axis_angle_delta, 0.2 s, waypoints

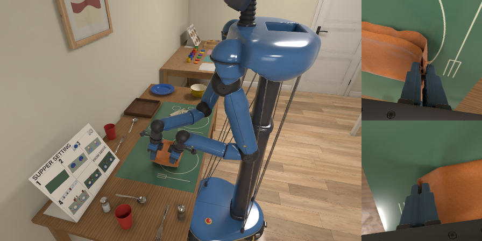R 445 174 838, 17 6 -98, -2 -100 -7, 3. L 325 174 842, 31 -16 -94, 5 99 -15, 10. Base. Camera 53 1017 1719, 21 -80 -56, -97 -25 -1

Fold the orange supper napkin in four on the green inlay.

right position: 0.3 -1.4 2.1; rotation: 0.49 -0.61 -0.62 4.1; gripper: 0.0
left position: 0.3 -0.5 2.0; rotation: 0.38 -0.77 -0.51 3.9; gripper: 0.6
base: 0.0 0.0 0.0
